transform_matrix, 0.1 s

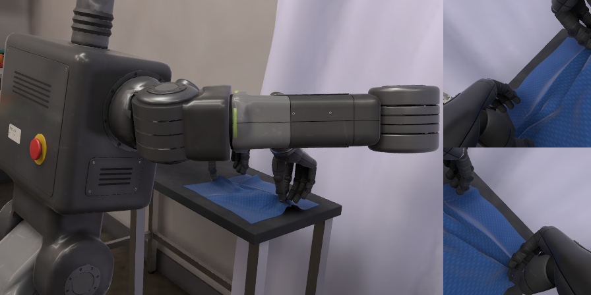R 449 -121 35, 0 0 -100, 98 20 0, 0, tips 16 37 123, 21 50 125, 5 49 124, -12 47 122, -28 49 109. L 446 60 34, 13 0 -99, -97 22 -13, 60, tips 15 -9 125, 21 -85 126, 4 -83 126, -13 -83 122, -29 -88 110. Base. Camera -380 -809 445, 65 71 -28, 75 -66 7
right matrix: -0.201 0.980 0.003 0.449 0.980 0.201 -0.001 -0.121 -0.002 0.003 -1.000 0.035; gripper: 0.000; thumb: 0.016 0.037 0.123; index: 0.021 0.050 0.125; middle: 0.005 0.049 0.124; ring: -0.012 0.047 0.122; little: -0.028 0.049 0.109
left matrix: -0.217 -0.967 0.130 0.446 -0.976 0.219 0.000 0.060 -0.029 -0.127 -0.991 0.034; gripper: 0.060; thumb: 0.015 -0.009 0.125; index: 0.021 -0.085 0.126; middle: 0.004 -0.083 0.126; ring: -0.013 -0.083 0.122; little: -0.029 -0.088 0.110
base: 0.000 0.000 0.000

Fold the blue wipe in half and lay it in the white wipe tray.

right matrix: -0.200 0.980 0.003 0.449 0.980 0.200 -0.001 -0.121 -0.002 0.003 -1.000 0.035; thumb: 0.017 0.048 0.119; index: 0.020 0.041 0.121; middle: 0.005 0.048 0.123
left matrix: -0.221 -0.965 0.137 0.445 -0.975 0.223 -0.005 0.060 -0.026 -0.135 -0.991 0.028; gripper: 0.076; thumb: 0.015 -0.001 0.125; index: 0.021 -0.092 0.126; middle: 0.004 -0.092 0.125; ring: -0.013 -0.092 0.121; little: -0.028 -0.094 0.108
